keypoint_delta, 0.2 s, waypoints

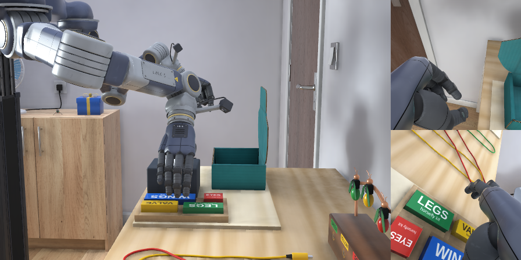R -21 282 970, 0 100 0, -5 0 -100, 96, tips 15 -35 108, 21 129 108, 4 129 109, -12 129 106, -31 124 85. L 31 166 1467, 25 85 -47, -89 0 -46, 5, tips 15 -32 125, 15 -61 125, 6 -44 74, -10 -40 66, -21 -39 59. Base. Camera 347, 0 16 99, 100 0 0

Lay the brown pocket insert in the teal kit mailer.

R499518500499499500501499500t500506504i500495503m500499501r500498502l500499502 L500500500496500498504500502t500500500i500499500m500500500r500500500l500500500 B500500500
